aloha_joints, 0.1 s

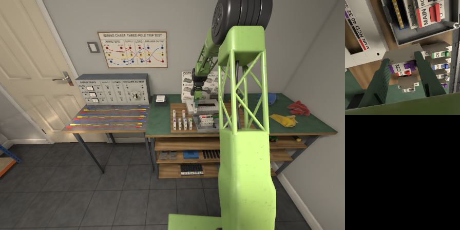R joints -5 35 100 0 45 89, 847 67 148, 0 0 -100, -99 -11 0, 44. Torso joints 581. Base. Head 3 38. Camera 26 200 694, 78 4 -62, 6 -100 0
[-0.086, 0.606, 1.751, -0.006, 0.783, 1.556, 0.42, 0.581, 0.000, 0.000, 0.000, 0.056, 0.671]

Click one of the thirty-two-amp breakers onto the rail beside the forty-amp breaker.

[-0.027, 0.573, 1.775, -0.007, 0.792, 1.482, 0.28, 0.581, 0.000, 0.000, 0.000, 0.055, 0.671]
